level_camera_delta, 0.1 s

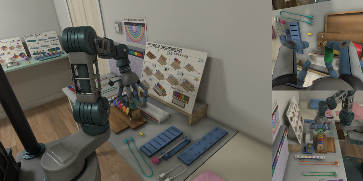R -48 473 780, 21 94 -26, 17 23 96, 83, tips 0 -50 157, 51 0 157, 0 52 158, -48 0 158. Base. Camera 605, -4 46 89, 100 9 0

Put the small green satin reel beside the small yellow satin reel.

R502508498505500503498t500500500i498500500m500497500r501500500 B500500500
